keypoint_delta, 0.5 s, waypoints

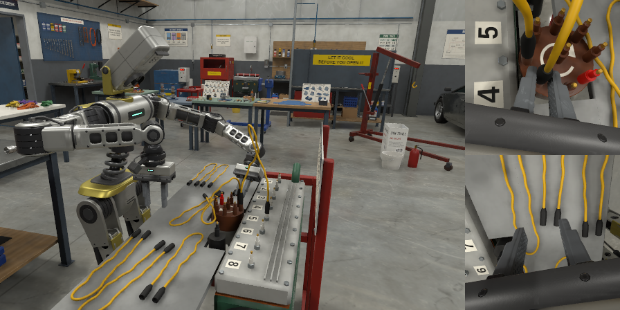R -217 413 892, 0 100 0, -99 0 17, 41. L 41 532 1242, -34 72 -60, -87 1 49, 16. Base. Camera 610, 0 28 96, 100 -2 0

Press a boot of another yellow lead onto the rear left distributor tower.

R503501499499500500499499500 L499495499516504496489504512 B500500500
